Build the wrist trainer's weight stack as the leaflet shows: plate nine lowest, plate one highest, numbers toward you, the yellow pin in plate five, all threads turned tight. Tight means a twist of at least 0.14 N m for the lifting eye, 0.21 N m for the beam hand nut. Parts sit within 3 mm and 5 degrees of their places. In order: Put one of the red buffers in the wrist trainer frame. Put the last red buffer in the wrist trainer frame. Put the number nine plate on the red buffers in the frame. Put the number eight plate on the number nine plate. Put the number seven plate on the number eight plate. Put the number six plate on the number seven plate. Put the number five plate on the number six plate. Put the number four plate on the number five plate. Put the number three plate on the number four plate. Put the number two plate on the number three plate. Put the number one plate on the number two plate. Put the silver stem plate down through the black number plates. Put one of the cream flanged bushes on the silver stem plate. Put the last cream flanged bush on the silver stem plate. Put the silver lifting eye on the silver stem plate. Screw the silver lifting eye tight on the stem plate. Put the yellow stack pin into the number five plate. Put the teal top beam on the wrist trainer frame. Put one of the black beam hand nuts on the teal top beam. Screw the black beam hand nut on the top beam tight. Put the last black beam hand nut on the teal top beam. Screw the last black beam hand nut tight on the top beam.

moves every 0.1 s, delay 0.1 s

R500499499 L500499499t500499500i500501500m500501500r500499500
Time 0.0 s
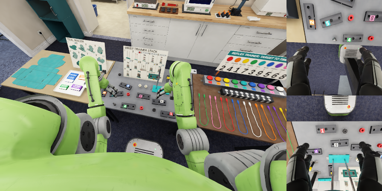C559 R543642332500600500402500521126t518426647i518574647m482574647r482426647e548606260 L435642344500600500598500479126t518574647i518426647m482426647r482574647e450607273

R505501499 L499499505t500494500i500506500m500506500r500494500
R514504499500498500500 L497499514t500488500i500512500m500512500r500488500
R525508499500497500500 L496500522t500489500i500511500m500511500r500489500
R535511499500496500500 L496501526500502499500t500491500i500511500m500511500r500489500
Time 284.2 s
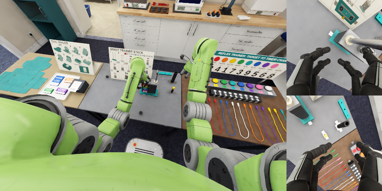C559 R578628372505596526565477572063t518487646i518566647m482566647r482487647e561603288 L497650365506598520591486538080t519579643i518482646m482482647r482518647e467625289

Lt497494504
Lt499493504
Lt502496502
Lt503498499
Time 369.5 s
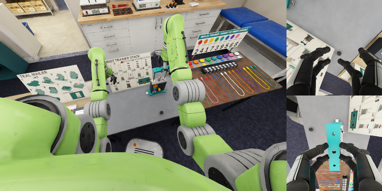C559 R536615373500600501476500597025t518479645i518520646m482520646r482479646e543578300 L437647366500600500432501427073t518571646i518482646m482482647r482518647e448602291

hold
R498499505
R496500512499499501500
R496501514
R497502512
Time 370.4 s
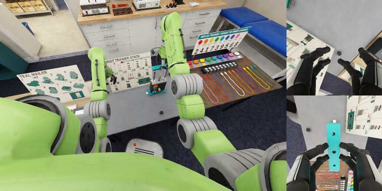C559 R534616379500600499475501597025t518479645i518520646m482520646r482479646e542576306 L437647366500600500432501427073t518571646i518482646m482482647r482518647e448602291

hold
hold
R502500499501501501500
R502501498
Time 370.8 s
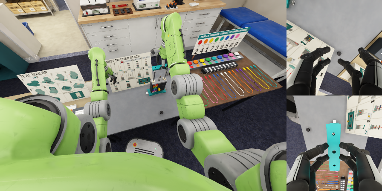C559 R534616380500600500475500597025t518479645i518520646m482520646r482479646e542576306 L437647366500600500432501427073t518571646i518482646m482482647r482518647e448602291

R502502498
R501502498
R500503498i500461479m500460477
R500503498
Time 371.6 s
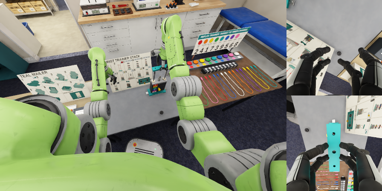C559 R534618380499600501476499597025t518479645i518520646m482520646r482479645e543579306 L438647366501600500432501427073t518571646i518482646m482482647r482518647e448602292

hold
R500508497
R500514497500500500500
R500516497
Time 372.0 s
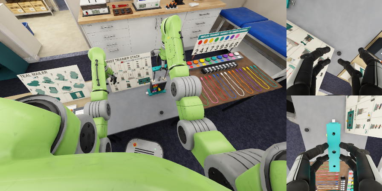C559 R534619380500600501476499597025t518479645i518520646m482520645r482479645e542579306 L438647366500600500432501427073t518571646i518482646m482482647r482518647e448602292

R500513497i500460478r500538480
hold
R500500496
hold
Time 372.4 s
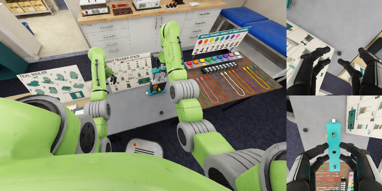C559 R534624379500600501476499597025t518479645i518521646m482521646r482479645e542583304 L437647366500600500432501427073t518571646i518482646m482482647r482518647e448602291

hold
R501498497500500500500
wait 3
Rt500517493i500474489m500474489r500525490 L498502499500495500500
R500499497t500503499i500495499m500495499r500505499 L494507500500490500500
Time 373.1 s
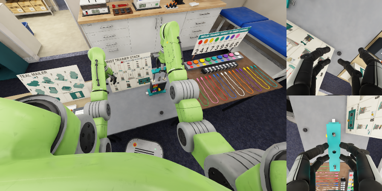C559 R534624379500600501476499597026t518479645i518521646m482521646r482479645e542583304 L437647366501600500434501425073t518571646i518482646m482482647r482518647e448602291

Rt500499500i500501500m500501500r500499500 L490512500500484500500
R500497498t500499500i500501500r500499500 L487516501500479500500
R500489498t500498500i500501500m500500499r500498500 L482521503500473500500
R501479498t500498500m500501500r500498500 L480524504501469501500
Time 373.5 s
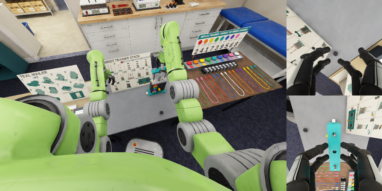C559 R534623379500600501476499597031t518478645i518524647m482524646r482478646e542583305 L433652367501600500453500412073t518571646i518482646m482482647r482518647e447604292

R501471497t500493500i500507499m500506500r500493500 L478526504501467501500
R502469496501499500500t500494501i500507500 L478526503501467501500
R503475491502497500500t500495501m500506500r500494501 L478526503501467500500
R506487485503494500500 L479526503501467500500
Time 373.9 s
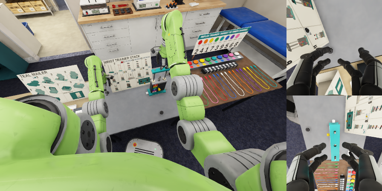C559 R534611378500600503474497596043t518471646i518530647m482529646r482471646e542575304 L422665370501600500504500400073t518571646i518482646m482482647r482518647e443607295

R509500478504491500500 L479525503500467501500
R511509472505487499500t500499500e507519468 L480523503501468501500
R513520465506482498500e508526457 L482521503501472501500e495502504
R514528461507478497500 L485517502501477501500
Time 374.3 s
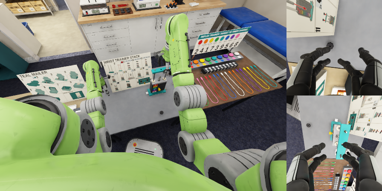C559 R537613370500600510461491591045t518470646i518531647m482531646r482469647e544580295 L415674371501600500542499409073t518571646i518482646m482482647r482518647e440607298

R514536464507475496500e505521472 L490512501501483501500e495505506
R512542471506473495500e504511477 L493508500501488501500e496506504
R511550479507471494500
R510556484509469494500 L499501500
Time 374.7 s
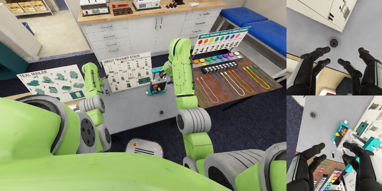C559 R542627358501598519430487570046t518469646i518531647m482531646r482469647e547590276 L410679373500600500561500421073t518571646i518482646m482482647r482518647e437608300

R509560487508468492500 L501499499500500500500
R507559491508468491500
R506557493508470491500
R506554495507474491500
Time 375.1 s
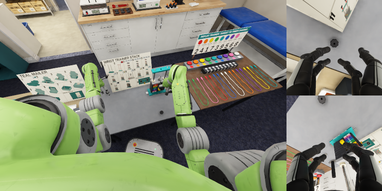C559 R545652354500595530405491530046t518469646i518531647m482531646r482469647e549605261 L410679373500600500562500421073t518571646i518482646m482482647r482518647e437608301

R505548499506479493500
R503541502504485495500
R500530504503491497500
R499521505502496498500
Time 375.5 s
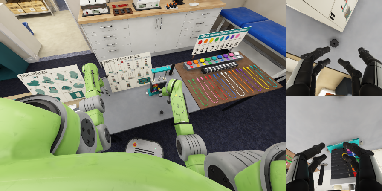C559 R546671354500593536400499503046t518469646i518531647m482531646r482469647e549614254 L410679373500600500562500421073t518571646i518482646m482482647r482518647e437608301

R500511503
R500503501 L500499499
hold
hold
R501500499
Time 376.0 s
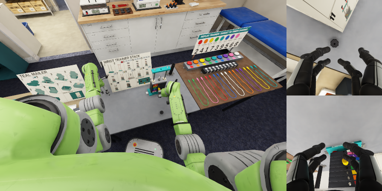C559 R546675356500593538400500501046t518469646i518531647m482531646r482469647e549616255 L410679373500600500562500421073t518571646i518482646m482482647r482518647e437608300

R502500501
R502501503
R503501504
R502501505
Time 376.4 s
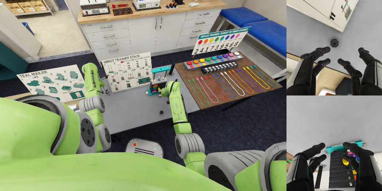C559 R546675357500593538400500501046t518469646i518531647m482531646r482469647e549616256 L410679373500600500562500421073t518571646i518482646m482482647r482518647e437608301

R501500505
R500500504
R499499504
R499499505
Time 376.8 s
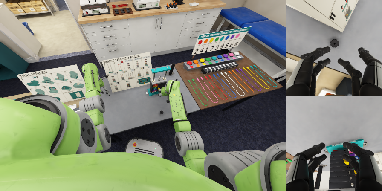C559 R547676359500593538400500501046t518469646i518531647m482531646r482469647e549616258 L410679373500600500562500421073t518571646i518482646m482482647r482518647e437608300

R499499505
R499500504
R499500503
R499499504
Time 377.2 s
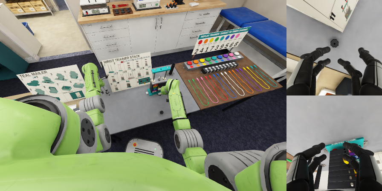C559 R546676361500593537400500501046t518469646i518531647m482531646r482469647e549616260 L410679373500600500562500421073t518571646i518482646m482482647r482518647e437608300

R499499504
R501499499m500501501
hold
hold
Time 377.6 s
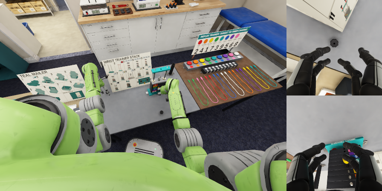C559 R546676362500593538400500501046t518469646i518531647m482531646r482469647e549616262 L410679373500600500562500421073t518571646i518482646m482482647r482518647e437608301

hold
hold
hold
hold
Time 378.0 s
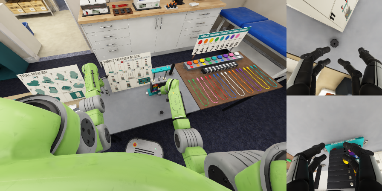C559 R546676362500593538400500501046t518469646i518531647m482530647r482469647e549616261 L410679373500600500562500421073t518571646i518482646m482482647r482518647e437608301

R503499489 L502500500
R506498479 L503501501
R509494469
R509490465499500500500 L501499499
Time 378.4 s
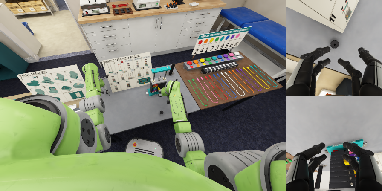C559 R547675356500593538400500501046t518469646i518531647m482531647r482469647e549617256 L411680373500600500562500421073t518571646i518482646m482482647r482518647e437608300

R507491464497500500500
R503494467494500499500
R497500469489499499500
R490506470484498499500e499497503
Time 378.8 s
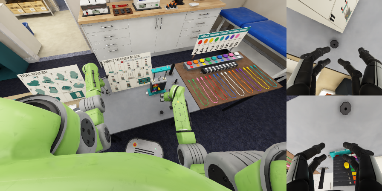C559 R549672343501594533400500501046t518469646i518531647m482531647r482469647e550616246 L411680373500600500562500421073t518571646i518482646m482482647r482518647e437608302

R485512470481498499500e498498512
R482515473480498499500
R486519478483498500500
R490521484488498500500
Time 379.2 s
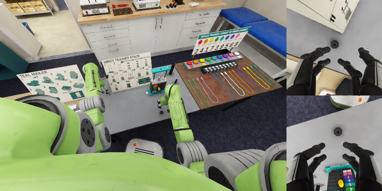C559 R542678330501600506400501498046t518469646i518531647m482531647r482469647e549614249 L411680373500600500562500421073t518571646i518482646m482482647r482518647e437608301

R495522491493499500500
R498519496
R500512498
hold
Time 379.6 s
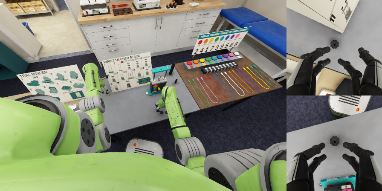C559 R540686327501600499400501497046t518469646i518531647m482531647r482469647e548616251 L411680373500600500562500421073t518571646i518482646m482482647r482518647e437608301

hold
hold
R501506499
R501512499500500501500
R500514499
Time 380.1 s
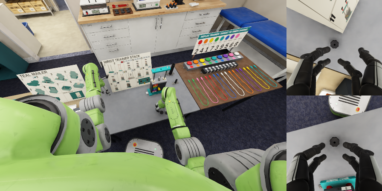C559 R540688327501600500400501497046t518469646i518531647m482531647r482469647e548617251 L411680373500600500562500421073t518571646i518482646m482482647r482518647e437608301

R500511499
R500508498
R500506499
hold
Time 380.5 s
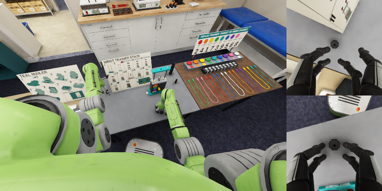C559 R540692327500600500400500497046t518469646i518531647m482531647r482469647e548619251 L411680373500600500562500421073t518571646i518482646m482482647r482518647e437608301

hold
hold
hold
Rt500509500i500490500
Rt500518500i500488499
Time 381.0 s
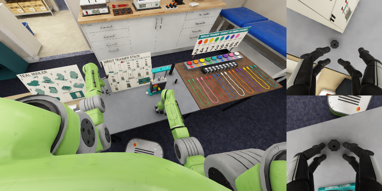C559 R540693327500600500400500497046t518469646i518531647m482531647r482469647e548619251 L411680373500600500562500421073t518571646i518482646m482482647r482518647e437608301

Rt500519499i500486498
Rt500520496i500486497
Rt501522493i500485496
Rt501522491i500483494
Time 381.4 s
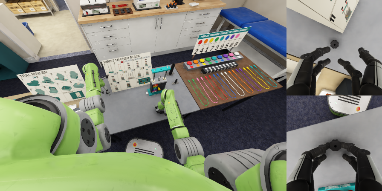C559 R540693327500600500400500497023t518485647i518523647m482531647r482469647e548619252 L411680373500600500562500421073t518571646i518482646m482482647r482518647e437608301

Rt501519492i500480493
Rt500516493i500477492
Rt500514494i500475492
hold
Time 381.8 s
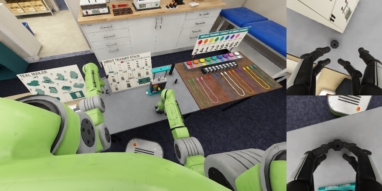C559 R540693327500600500400500497022t519490646i518528648m482531647r482469647e548619252 L411680373500600500562500421073t518571646i518482646m482482647r482518647e437608301

hold
R501493499
R501484499500499500500
R501473500
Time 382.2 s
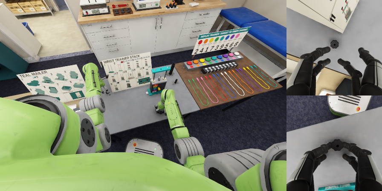C559 R540691327500600500400500497022t519490647i518527648m482531647r482469647e548618251 L411680373500600500562500421073t518571646i518482646m482482647r482518647e437608301

R501467500500498500500
R501464503500493500500
R501464507500487500500
R502463512501480500500e499494513 Le500499501
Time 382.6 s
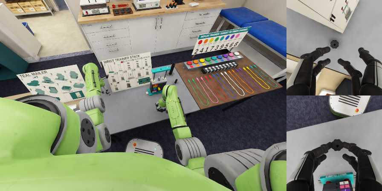C559 R540680328500600500400500492022t519490647i518527648m482531647r482469647e549614251 L411680373500600500562500421073t518571646i518482646m482482647r482518647e437608301

R502462515501473499500e499496517
R502461517501469499500e498493521
R502460519500468499500e498487523
R503462519500467499500e498486523
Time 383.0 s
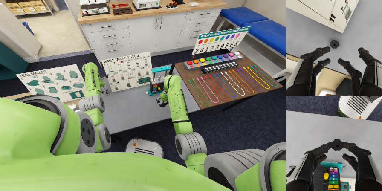C559 R541663334500600502409501458022t519490647i518527648m482531647r482469647e548611257 L411679373500600500562500421073t518571646i518482646m482482647r482518647e437607301

R503463519501467499500e498486523
R503464518501467498500e498485524
R503464518500467498500e498482523 Le500500501
R502464519500467498500e498479525 Le500501501
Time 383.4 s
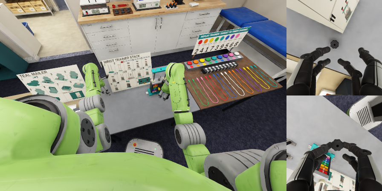C559 R542649342501600503438503422022t519490647i518527648m482531647r482469647e548606266 L411680373500600500562500421073t518571646i518482646m482482647r482518647e437608301

R502464520500467499500
R502464520500467499500
R501463521500467498500
R499463524501467498500e497470526 Le500501501
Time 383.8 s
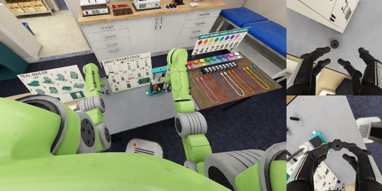C559 R543635351501600503480503402022t519490647i518527648m482531647r482469647e547596275 L411681373500600500562500421073t518571646i518482646m482482647r482518647e437609301

R497463527501467499500
R495464531501468499500
R493467534501470500500e495472537
R491474534500475500500e495479540
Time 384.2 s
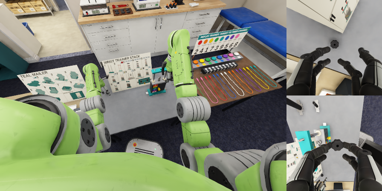C559 R542621363502600504527503404022t519490647i518527648m482531647r482469647e546582287 L411681373500600500562500421073t518571646i518482646m482482647r482518647e437609301

R491482531498480501500e495483538
R493489525498485501500
R495496518499489501500
R497504510500494500500
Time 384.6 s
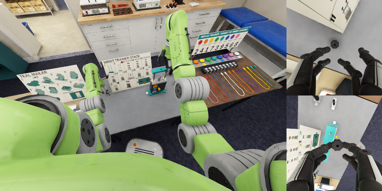C559 R538612375500600501554500416022t519490647i518527648m482531647r482469647e544572301 L411680373500600500562500421073t518571646i518482646m482482647r482518647e438609300

R499510504
R500509500 L501499498
R501504498501500501500
R501500498
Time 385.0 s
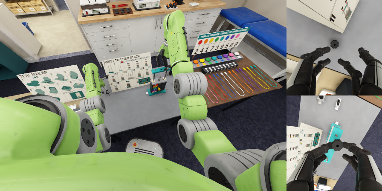C559 R537615379500600500559500419022t519490647i518527648m482531647r482469647e544573304 L411680373500600500562500421073t518571646i518482646m482482647r482518647e438609300

hold
R501499499
R505500502499499499500
R509500506497498498500
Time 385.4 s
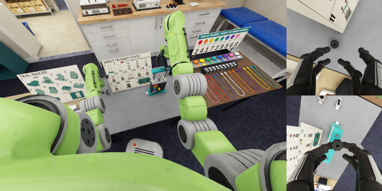C559 R537615379500600501559501419022t519490647i518527648m482531647r482469647e544573304 L411680373500600500562500421073t518571646i518482646m482482647r482518647e437609300

R510501506497498498500e502493514
R508502505498498499500e502497510
R505501502e501500506
R503499499e500499503
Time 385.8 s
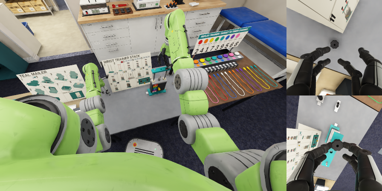C559 R540615382502600497561496421022t519490647i518527648m482531647r482469647e545570308 L411680373500600500562500421073t518571646i518482646m482482647r482518647e438609300

Re500501501
hold
hold
hold
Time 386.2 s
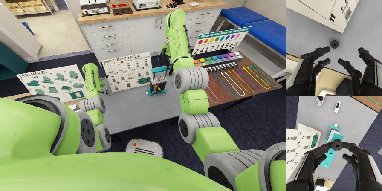C559 R541615382502600497562496421022t519490647i518527648m482531647r482469647e545570309 L411680373500600500562500421073t518571646i518482646m482482647r482518647e438609300

R500500499
R500502498
R501504498499500499500
R501505498
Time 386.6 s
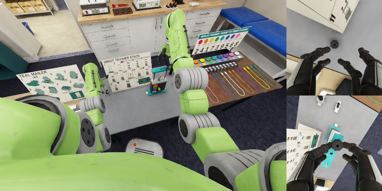C559 R540616382502600496561496421022t519490647i518527648m482531647r482469647e545570308 L411680373500600500562500421073t518571646i518482646m482482647r482518647e438609300

R501505498
R501507498
R501499499
R501499498
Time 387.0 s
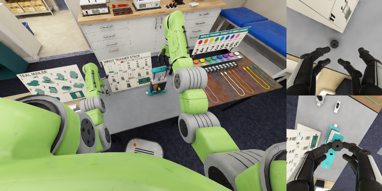C559 R541616383504600496561495421022t519489647i518527647m482531647r482469647e544570310 L411680373500600500562500421073t518571646i518482646m482482647r482518647e438609301

hold
hold
hold
hold
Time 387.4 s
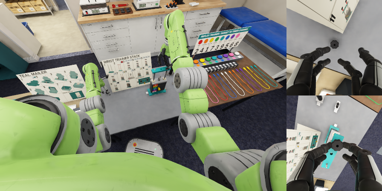C559 R540616382503600496561495421022t519489647i518527647m482531647r482469647e544570309 L411680373500600500562500421073t518571646i518482646m482482647r482518647e438609300

hold
R502501498
R502502498
hold
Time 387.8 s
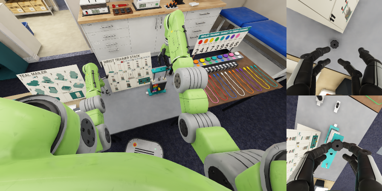C559 R541616382503600496561495421022t519489647i518527647m482531647r482469647e545570309 L411680373500600500562500421073t518571646i518482646m482482647r482518647e438609300

hold
hold
R502500498
hold
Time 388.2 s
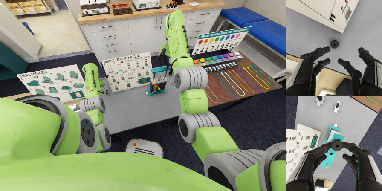C559 R541616382503600496561495421022t519489647i518527647m482531647r482469647e545570309 L411680373500600500562500421073t518571646i518482646m482482647r482518647e438609300

hold
R500499498
hold
R499498498
